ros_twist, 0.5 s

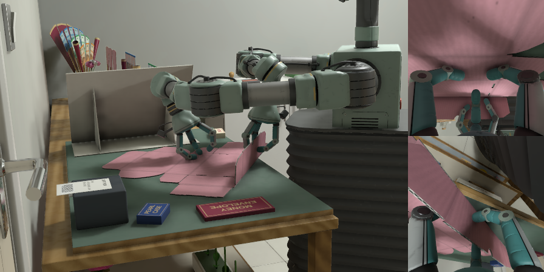R 315 114 43, 14 14 -98, -51 86 5, 36, tips 0 -43 146, 0 1 133, -29 17 135. L 492 113 24, -45 0 -89, 45 -87 -22, 43, tips 0 29 131, 25 -16 132, -26 -15 132. Base. Camera -23 1551 439, 32 -92 -23, -95 -32 -4

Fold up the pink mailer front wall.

right_twist: {linear: {x: 0.008, y: 0.001, z: -0.006}, angular: {x: 0.00, y: 0.00, z: -0.03}}
right_gripper: {position: 0.051}
right_thumb: {thumb_x: 0.000, thumb_y: -0.056, thumb_z: 0.001}
right_index: {index_x: 0.000, index_y: 0.000, index_z: 0.000}
right_middle: {middle_x: 0.007, middle_y: -0.003, middle_z: -0.003}
left_twist: {linear: {x: 0.000, y: -0.001, z: -0.003}, angular: {x: 0.00, y: 0.00, z: 0.00}}
left_gripper: {position: 0.045}
left_thumb: {thumb_x: 0.000, thumb_y: 0.000, thumb_z: 0.002}
left_index: {index_x: 0.003, index_y: 0.001, index_z: 0.003}
left_middle: {middle_x: 0.000, middle_y: 0.000, middle_z: 0.000}
cmd_vel: {linear: {x: 0.000, y: 0.000}, angular: {z: 0.000}}
